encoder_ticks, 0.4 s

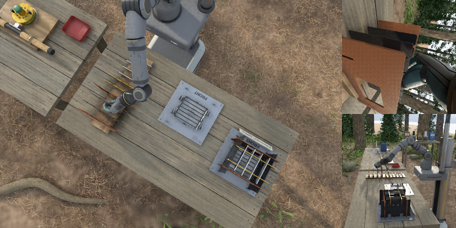R joints 1 48 29 84 85 -65 -125, 612 17 911, 0 -77 -64, 100 0 0, 0, tips 12 34 104, 18 43 105, 2 44 104. Torso joints 525. Base. Camera 636 361 1919, -12 -7 -99, -51 86 0
2064,2599,2374,3001,3018,1303,623,0,12,34,104,18,43,105,2,44,104,525,0,0,2048

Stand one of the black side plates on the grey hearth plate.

2069,2575,2384,3001,3036,1298,598,0,18,67,84,15,21,92,4,36,99,525,0,0,2048
